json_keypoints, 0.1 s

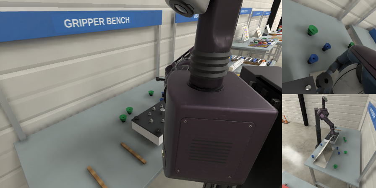R 111 -610 174, 0 0 -100, 9 -100 0, 14, tips 13 20 104, 13 55 105, 6 37 53, -8 35 47, -18 35 43. Base. Camera 129 285 635, 15 -87 -47, -99 -15 -3
{"arm": {"points": [110.9, -609.7, 294.2, 109.2, -593.4, 174.2, 112.4, -627.1, 174.3], "thumb": [12.7, 20.0, 104.1], "index": [13.0, 55.4, 105.3], "middle": [5.5, 37.4, 53.3], "ring": [-8.5, 35.1, 47.3], "little": [-18.2, 34.9, 42.7]}, "base": [0.0, 0.0, 0.000]}

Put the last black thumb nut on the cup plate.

{"arm": {"points": [112.5, -611.5, 272.9, 111.5, -602.1, 152.8, 113.4, -622.0, 152.9], "thumb": [13.7, 32.4, 101.3], "index": [14.9, 44.0, 102.1], "middle": [5.5, 37.5, 53.2], "ring": [-8.8, 34.4, 47.9], "little": [-17.8, 34.9, 42.6]}}
